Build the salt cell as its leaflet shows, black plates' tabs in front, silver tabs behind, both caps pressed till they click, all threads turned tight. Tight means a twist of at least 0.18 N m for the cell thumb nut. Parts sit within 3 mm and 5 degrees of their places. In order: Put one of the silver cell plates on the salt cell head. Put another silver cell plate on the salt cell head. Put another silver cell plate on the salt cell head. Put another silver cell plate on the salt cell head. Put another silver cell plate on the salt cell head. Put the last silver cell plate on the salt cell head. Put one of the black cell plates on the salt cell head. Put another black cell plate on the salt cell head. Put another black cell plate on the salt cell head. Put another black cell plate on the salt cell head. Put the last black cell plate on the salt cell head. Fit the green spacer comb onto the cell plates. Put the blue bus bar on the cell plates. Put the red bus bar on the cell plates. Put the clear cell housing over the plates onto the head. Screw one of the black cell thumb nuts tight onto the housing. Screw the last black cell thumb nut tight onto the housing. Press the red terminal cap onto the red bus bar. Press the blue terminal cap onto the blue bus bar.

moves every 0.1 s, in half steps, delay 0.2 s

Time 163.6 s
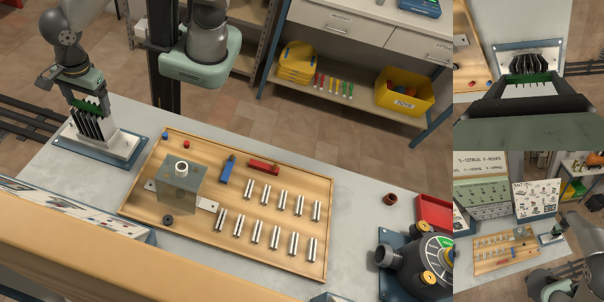C554 R422650382500600500405500530093e482544431

R500508500
R500508500
R502508498
R504506499
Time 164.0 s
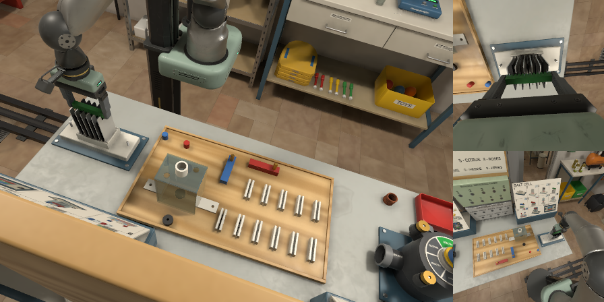C554 R422652383501600500405501530093e482545430

R504504499
R502504500
R500504500
R500502500
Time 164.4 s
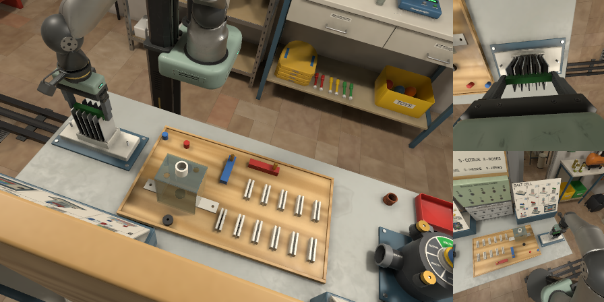C554 R422654382501600500405501530093e482545429

hold
hold
R500500500500500500511
hold
hold
